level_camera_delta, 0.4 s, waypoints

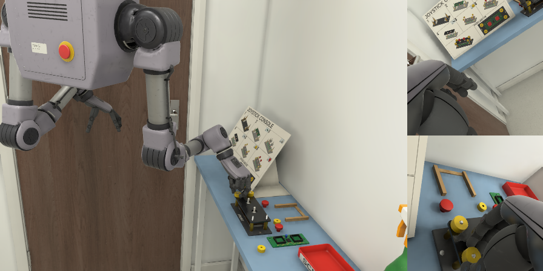R 164 620 1133, -1 100 -1, 83 0 -56, 19, tips 16 31 124, 22 64 125, 5 65 126, -11 40 66, -27 37 59. L -373 465 1307, 0 100 0, -94 0 -34, 96, tips 15 12 123, 26 -105 124, 5 -106 125, -16 -106 122, -40 -102 103. Base. Camera 1484, 2 34 94, 100 -6 0

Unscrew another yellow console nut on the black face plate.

R499500499501399499483t501517494i499491497m500490496r500500496l500500497 L500500499 B500500500
